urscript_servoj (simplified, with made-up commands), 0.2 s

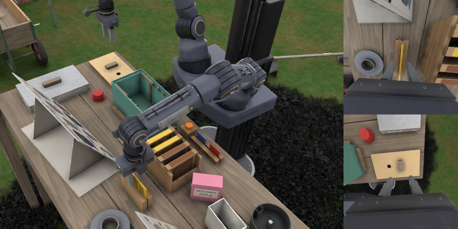R joints -15 11 -29 100 -16 67 -14, 408 -337 183, 0 0 -100, 11 -99 0, 45. L joints 13 52 10 48 -28 79 -86, 626 343 105, 0 0 -100, -99 -11 0, 34. Torso joints 501. Base. Camera 903 936 1049, -40 -59 -71, -85 52 4
right: servoj([-0.2587, 0.1911, -0.5009, 1.7393, -0.2706, 1.1672, -0.2373])
right: rq_move(152)
left: servoj([0.2312, 0.9004, 0.1673, 0.8427, -0.4851, 1.3805, -1.5053])
left: rq_move(177)
set_torso([0.501])
set_base([0.000, 0.000, 0.0000])

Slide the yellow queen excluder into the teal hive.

left: rq_move(248)
set_base([0.000, 0.000, -0.0001])
